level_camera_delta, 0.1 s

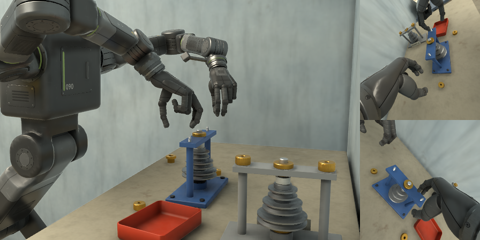R -3 165 1017, 2 100 0, 100 -2 -6, 52, tips 15 14 124, 23 80 126, 6 81 125, -10 40 66, -21 39 59. L 118 164 1237, 0 100 0, -16 0 99, 42, tips 15 -18 124, 24 -75 125, 6 -76 125, -10 -40 66, -21 -39 60. Base. Camera 1168, 0 15 99, 100 1 0

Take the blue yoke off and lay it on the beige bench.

R531501525500520499501t500500500i500500500m500500500r500500500l500500499 L500500500500500500499t500500500i500500500m500500500r500500500l500500500
